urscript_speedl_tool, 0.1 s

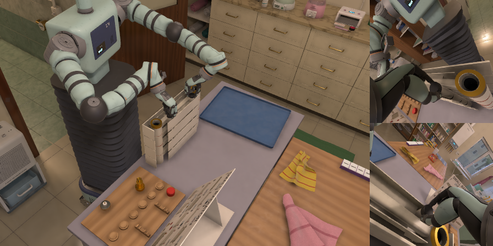R -30 870 955, 0 100 -1, 75 0 -66, 12, tips 13 22 105, 13 56 105, 5 37 53. L 67 869 1094, 0 100 0, 98 0 20, 12, tips 13 -22 104, 13 -57 105, 5 -37 53. Base. Camera 1968, 3 69 72, 100 -4 0

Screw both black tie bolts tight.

speedl(in_tool([0.000, 0.000, 0.000, 0.00, 0.00, 0.09]), a=5) # right
rq_move(255) # right
set_thumb([-0.010, -0.050, 0.020]) # right
set_index([-0.010, 0.050, 0.020]) # right
set_middle([0.000, 0.000, 0.000]) # right
speedl(in_tool([0.000, 0.000, 0.000, 0.00, 0.00, 0.09]), a=5) # left
rq_move(255) # left
set_thumb([0.000, 0.050, 0.010]) # left
set_index([-0.010, -0.040, 0.010]) # left
set_middle([0.000, 0.000, 0.000]) # left
set_base([0.000, 0.000, 0.00])
